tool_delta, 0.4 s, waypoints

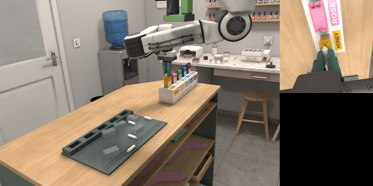R 133 360 1274, 0 100 0, 84 0 -55, 10. Base. Camera 531, -2 35 94, 100 6 0

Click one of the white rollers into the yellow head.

R500500516500500501490
